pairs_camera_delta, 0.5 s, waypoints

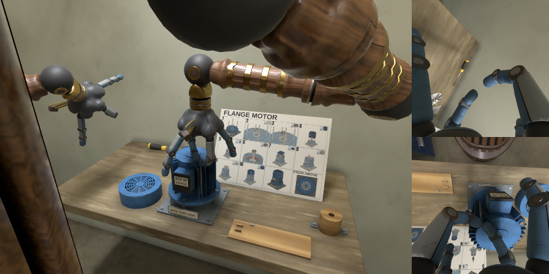R -14 78 781, 0 89 45, -45 -40 80, 2, tips 0 -10 163, 116 0 176, 7 12 164, -116 0 177. L -397 -101 976, 6 21 98, -90 -41 14, 24, tips 0 22 163, 144 0 160, 0 -22 163, -146 0 157. Base. Camera 569, -2 -92 -39

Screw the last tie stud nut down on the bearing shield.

R: position x=-2 y=+4 z=+1 rotation rx=-0.8 ry=+8.5 rz=+5.9 grip=-2 thumb thumb_x=+0 thumb_y=+23 thumb_z=-23 index index_x=+0 index_y=+0 index_z=+0 middle middle_x=-7 middle_y=-35 middle_z=-38 ring ring_x=+0 ring_y=+0 ring_z=+0 | L: position x=+0 y=+0 z=+0 grip=+1 thumb thumb_x=+0 thumb_y=+0 thumb_z=+0 index index_x=+3 index_y=+0 index_z=-3 middle middle_x=+0 middle_y=+0 middle_z=+0 ring ring_x=+0 ring_y=+0 ring_z=+0 | base forward=+0 left=+0 turn_left=+0.0
